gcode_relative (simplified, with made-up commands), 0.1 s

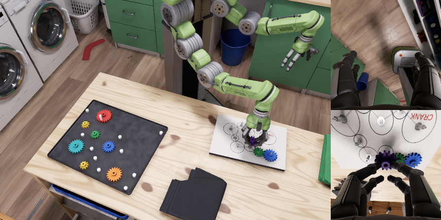R 649 -178 92, 18 -18 -97, 69 72 0, 16, tips 19 -16 146, 18 16 146, -18 11 145, -18 -12 145. L 397 350 97, 0 0 -100, 0 -100 0, 126, tips 18 74 147, 18 -74 147, -18 -74 147, -18 74 147. Base. Camera 1037 -808 1148, -55 30 -78, 52 85 -4

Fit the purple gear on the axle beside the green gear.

T1 G91 G1 X0.0 Y0.1 Z-3.0 A0.0 B0.0 C2.0 S1.8
